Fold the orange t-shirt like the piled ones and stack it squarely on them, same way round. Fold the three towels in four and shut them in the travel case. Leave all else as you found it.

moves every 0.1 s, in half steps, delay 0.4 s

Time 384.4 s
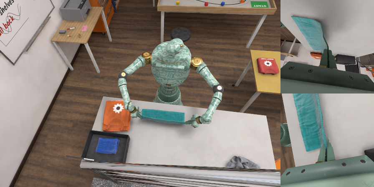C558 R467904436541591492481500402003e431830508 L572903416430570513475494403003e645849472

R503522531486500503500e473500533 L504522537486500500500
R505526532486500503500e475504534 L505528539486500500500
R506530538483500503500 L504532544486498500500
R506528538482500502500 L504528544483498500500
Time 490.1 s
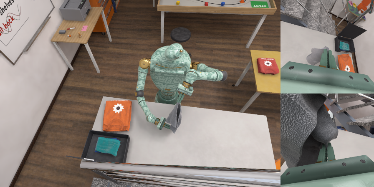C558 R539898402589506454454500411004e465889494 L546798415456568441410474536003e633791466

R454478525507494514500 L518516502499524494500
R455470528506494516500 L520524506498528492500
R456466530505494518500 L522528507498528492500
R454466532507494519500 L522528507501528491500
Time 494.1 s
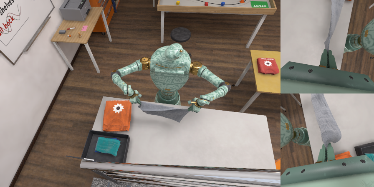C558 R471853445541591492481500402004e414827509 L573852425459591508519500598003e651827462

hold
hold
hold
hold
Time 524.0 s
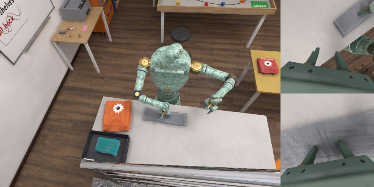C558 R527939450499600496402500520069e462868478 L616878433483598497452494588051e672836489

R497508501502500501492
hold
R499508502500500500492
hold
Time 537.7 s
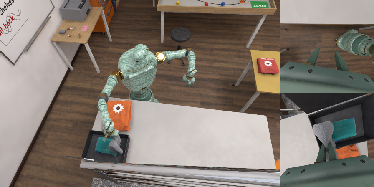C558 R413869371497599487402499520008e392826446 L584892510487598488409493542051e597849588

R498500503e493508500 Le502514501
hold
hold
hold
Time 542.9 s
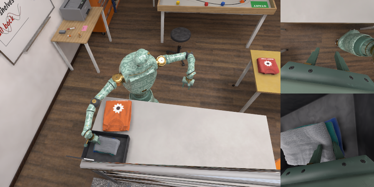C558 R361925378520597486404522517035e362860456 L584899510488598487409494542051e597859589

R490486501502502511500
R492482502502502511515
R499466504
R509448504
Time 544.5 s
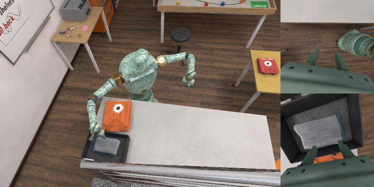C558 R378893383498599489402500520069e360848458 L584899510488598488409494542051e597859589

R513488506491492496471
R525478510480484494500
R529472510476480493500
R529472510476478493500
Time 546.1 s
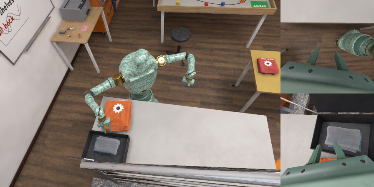C558 R400875389524582448404512475040e347852473 L584899510487598487409494542051e597859589

R532474510477478494500
R529474510476478493500
R529474510476480493500
R529474510476480493500e492512516
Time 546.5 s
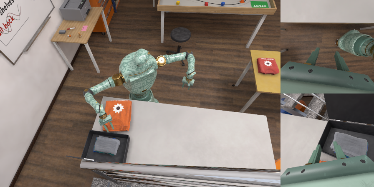C558 R406870390536570439410510458040e344853478 L584899510488598487409494542051e597859589

R530474508476480493500e494512513
R529476507478480493500e496512509 Le498502499
R517482507486486496500
hold
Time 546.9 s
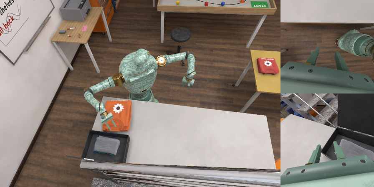C558 R412864392548557434417505444040e342855482 L584899510488598487409494542051e597859589

hold
hold
hold
B497498501
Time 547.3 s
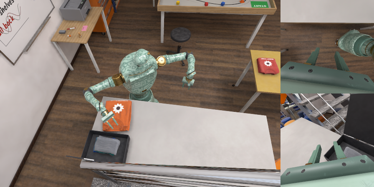C558 R417860394558547433424500434040e342857484 L584899511488598487409494542051e597859588

B491494501
B485490502
B479486504
B473483505
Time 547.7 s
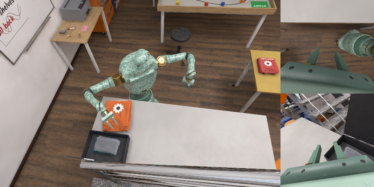C558 R417860394558547433425500434040e342857484 L584899510487598487409494542051e598859588

B467479506
B462476506
B459474507
B456472507
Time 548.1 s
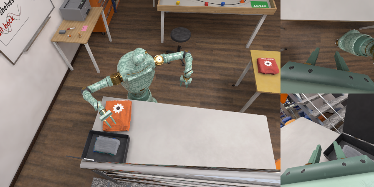C558 R412860397558547434425500434040e336857486 L579899515487598487409494541051e591859593

B453470508
B451468509
B450468509
B450468508
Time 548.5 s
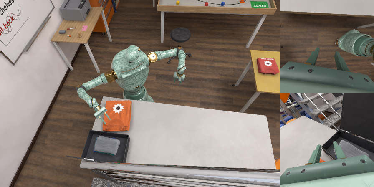C558 R398860407560547435426500432040e322857494 L562899528488598487408494539051e575859605

B451468508
B454469508
B456471508
B459474507
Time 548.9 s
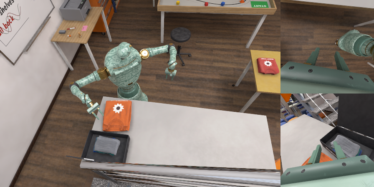C558 R381860418561547437428500431040e303857503 L541899544488598487407494537051e554859620

B463477506
B468479505
B473482505
B478486504
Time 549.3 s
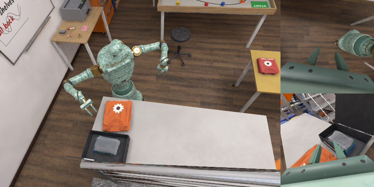C558 R364860428563547438430500429040e284857512 L522899557489598487406494535051e532859635

B485491503
B491495501
B496497501
B497495502
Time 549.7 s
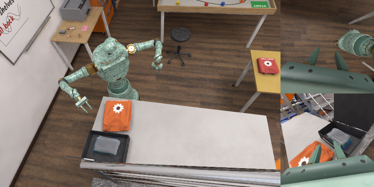C558 R353860435564547439431500428040e271857517 L508899567489598486406494533051e516859645

B494489504
B490482507
B486476510
B483470512
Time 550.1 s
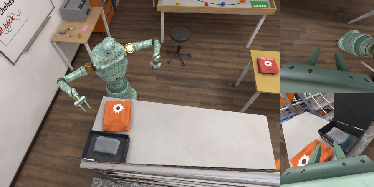C558 R350860437564547439431500427040e266857519 L505899569489598486406494533051e511859648

B480466513
B478462515
B477459517
B476456518
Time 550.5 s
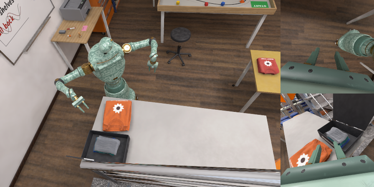C558 R345860436565547441433500426040e260857517 L497899572489598486405494531051e503859650

B475455518
B475456517
B476458517
B477460516
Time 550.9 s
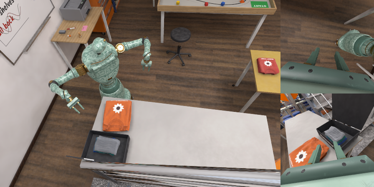C558 R334860434568547444436500423040e247857511 L479899577490598486404494526051e483859655

B479463515
B481467513
B484472511
B488478508
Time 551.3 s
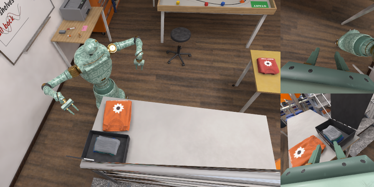C558 R321860431571547447440500420040e230857504 L459899581491598485403494521051e459859660

B492485506
B495492503
B498496502
B501491502
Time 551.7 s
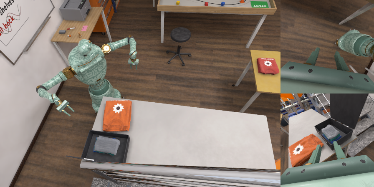C558 R312860429573547450443500418040e218857498 L445899584491598485402494518051e440859662

B503481505
B505470509
B506460512
R498500499 B507451513
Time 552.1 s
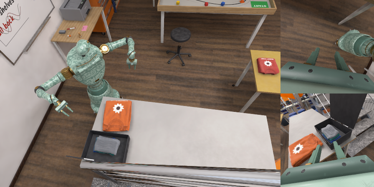C558 R311860428573547451444500417040e215857496 L442899584491598485402494517051e435859663

B508445515
B509441517
B509439518
B509439517
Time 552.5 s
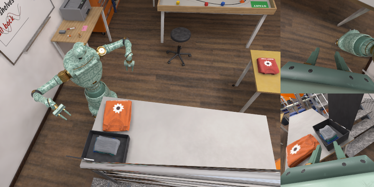C558 R307860418574547453446500416040e210857485 L433899577491598484401494514051e426859657

B509441516
B509444516
B508450514
B506457512
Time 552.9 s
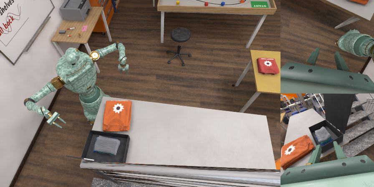C558 R299860398577547456451500413040e199857461 L418899564492598484401494509051e407859644

B504467509
B503477507
B502488503
hold
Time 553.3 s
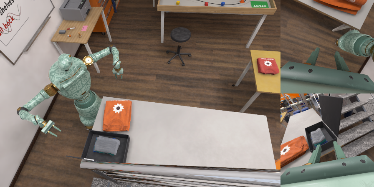C558 R293860380579547460454500411040e190857438 L404899551493598484400494505051e390859630

hold
hold
hold
R501500496500500500503
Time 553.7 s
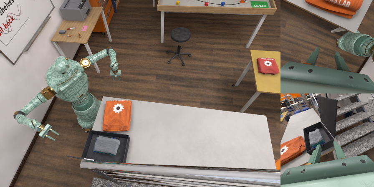C558 R291860374579547461456500410040e187857428 L399899546493598484400494503051e382859624

R507496478498496496500
R513492458497490493500
R516492448498488492500
R517492446497488491500
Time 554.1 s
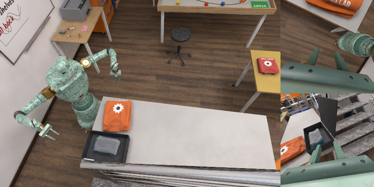C558 R291860374579547461456500410041e187857428 L400899546493598484400494503051e382859624

R517490446497488491500
R516490448497488491500
R516490448497490491500
R517490446497490491500
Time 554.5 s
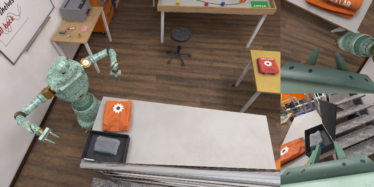C558 R294859365584543466462501407043e190855425 L400899546493598484400494503051e382859624

R517490446497490491500
R516490448495488489500
R516490448495488489500
R516492451497490491500
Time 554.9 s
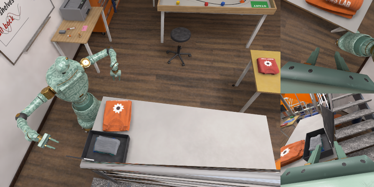C558 R298857354589536472470501405043e197852420 L400899546493598484400494503051e382859624

R511494469
R502498489498498499500
R497496501
hold
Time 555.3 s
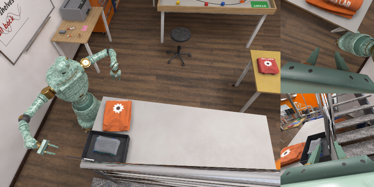C558 R301855343594529480479501402043e208850414 L400899546493598484400494503051e382859624

hold
hold
R526500491502504489492
R553500482505508479500
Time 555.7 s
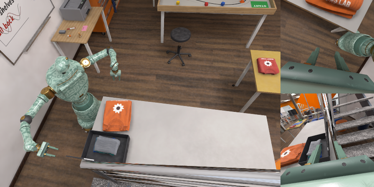C558 R302855340594528481481500402043e213850412 L400899547493598484400494503051e382859624

R567504480508508474500
R567500480506508473500
R564498480506510473500
R563500482507510476497e549520492
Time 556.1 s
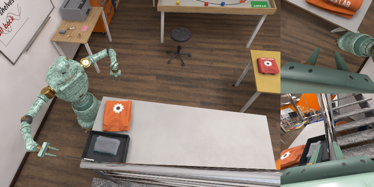C558 R304854339595525480479501402036e215850411 L400899547493598484400494503051e382859624

R552500487503506485500
R542500492
R535498495
R534498496
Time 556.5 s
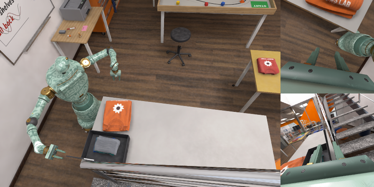C558 R320855334597506475474512404032e225855408 L400899546493598484400494503051e382859624

R536498497
R534498496
R521498497
hold
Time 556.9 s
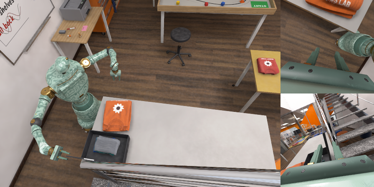C558 R329855332596502473473513405032e234857407 L400899547493598484400494503051e382860624

hold
hold
R501498510497498501486
R502496518493496500500
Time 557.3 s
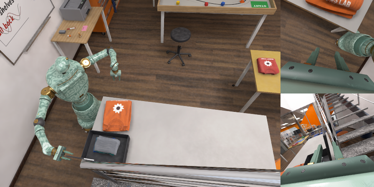C558 R335855331596502473473513405032e242856407 L400899547493598484400494503051e382860624

R503496528487494501500
R504496537482492502500
R504494544479490503500
R504496548477490502500
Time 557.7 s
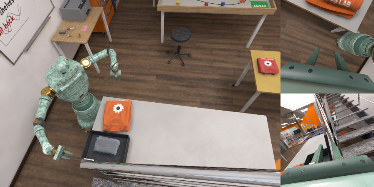C558 R335855333596502474474512404018e241856407 L400899546493598484400494503051e382860624

R504498551477490502500
R507500551476490503500
R505504549476492503500
R505506549478494504500
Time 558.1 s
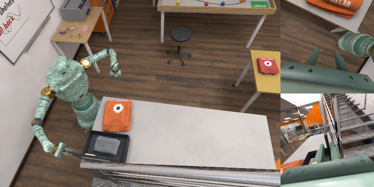C558 R336855340598500479479499402018e236858407 L400899546493598484400494503051e382860624

R505508549478496504500
R506508548476498503500
R506512548476498503500
R505514547476500503500
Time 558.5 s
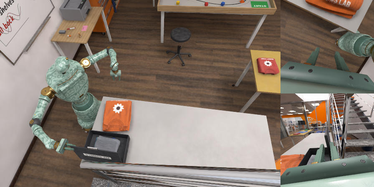C558 R337855351599500485485481403018e230859408 L400899546493598484400494503051e382860624

R505516547476500503500
R504516544479498503500
R504510527487498501500
R501504510
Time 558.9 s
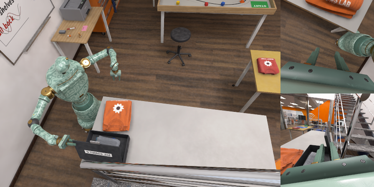C558 R339858361599500486487465407018e225861409 L400899547493598484400494503051e382860624

hold
R500498500500500500500
hold
R499500502497500501500
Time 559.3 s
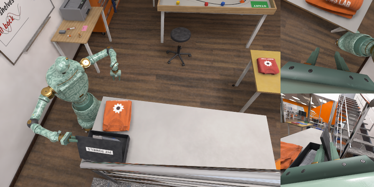C558 R340861368599500486488453412018e221863410 L400899547493598484400494503051e382860624

R500508517490500501500
R504518534482500502500
R506526545476500503500
R505530547473500504500
R505534547472500503500
R506536545472500503500
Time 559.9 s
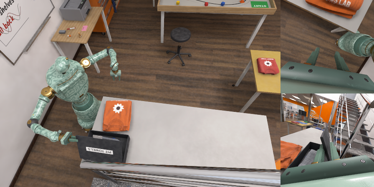C558 R340861369599500486488450414018e221864410 L400899546493598484400494503051e382859624

R506538545472500503500
R505540542471500504500
R505542539472500505500
R504544537473500504500
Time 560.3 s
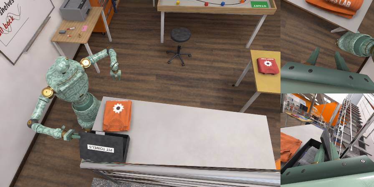C558 R341868378599500486489435425018e218868411 L400899547493598484400494503051e382860624

R504546534472500503500
R503550531472498503500
R504546527473500504500
R503544524476500503500
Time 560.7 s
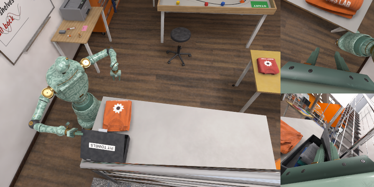C558 R342877387599500486492420440018e217874413 L400899547493598484400494503051e382860624

R503542521476500503500
R502544518479500503500
R502540516479500503500
R501538513482500502500
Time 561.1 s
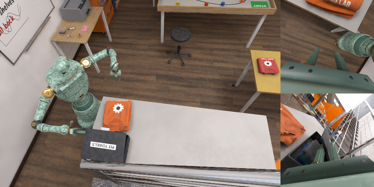C558 R343886393599500486494411455019e218883415 L400899547493598484400494503051e382860624

R501534510483500503500
R500528507486500503500
R499514504
hold
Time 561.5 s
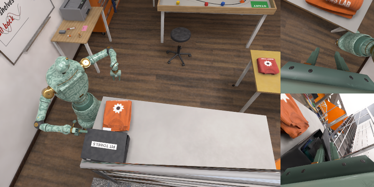C558 R344896398599500486496404473019e218891419 L400899546493598484400494503051e382860624

R499500502
hold
hold
R482496502
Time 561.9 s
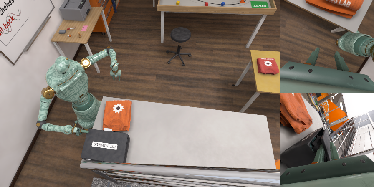C558 R344902399599500486498402483019e219897422 L400899546493598484400494503051e382860624

R465496505
R457498507498500499500
R459498506
R473500504
